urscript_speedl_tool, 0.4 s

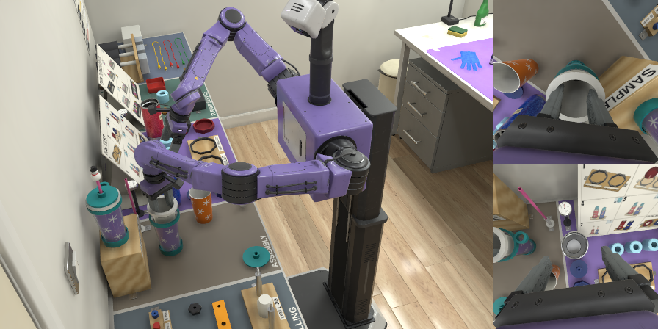R -325 957 1340, -41 91 -2, -30 -11 95, 94. L -326 1033 1120, 0 100 -1, -68 0 -73, 45. Base. Camera 2019, -4 62 79, 100 6 0

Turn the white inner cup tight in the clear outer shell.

speedl(in_tool([-0.014, -0.109, 0.049, -0.70, 0.32, -0.34]), a=5) # right
rq_move(0) # right
speedl(in_tool([0.000, -0.001, 0.054, 0.00, 0.00, 0.24]), a=5) # left
rq_move(102) # left
set_base([0.000, 0.000, 0.000])
